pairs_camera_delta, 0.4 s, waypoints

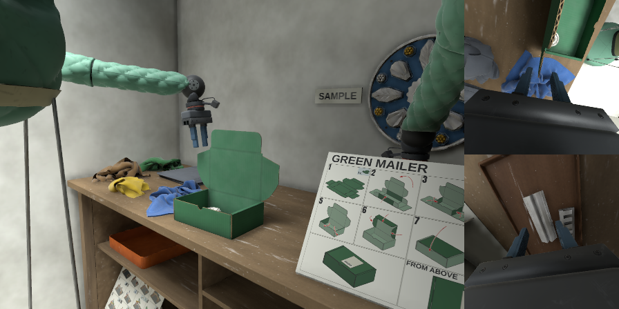R 502 145 902, -2 99 15, 75 -9 66, 54. L -116 -39 1168, 13 99 4, -64 11 -76, 36. Base. Camera 379, 1 -99 -15

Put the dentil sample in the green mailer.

R: position x=+104 y=+55 z=-7 rotation rx=+0.0 ry=+0.3 rz=-0.6 | L: position x=+0 y=+0 z=+0 | base forward=+0 left=+0 turn_left=+0.0
